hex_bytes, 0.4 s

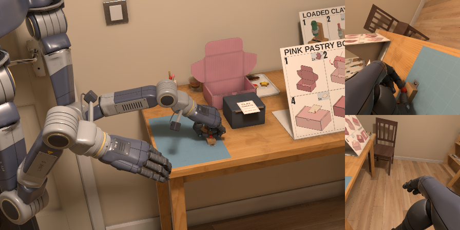R -116 626 833, 15 89 42, 98 -8 -19, 96, tips 15 -12 123, 21 106 124, 4 106 125, -13 107 122, -28 104 102. L 70 813 1223, 11 94 32, -99 7 14, 2, tips 18 -34 106, 18 -58 108, 6 -43 68, -10 -41 61, -21 -40 55. Base. Camera 828, -4 51 86, 100 7 0

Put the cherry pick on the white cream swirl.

8008008008008008000008008008008008008008008008008008008008008008007E57F77B9800800800FE980080080080C8078058008008008027F77EE800800800800800800
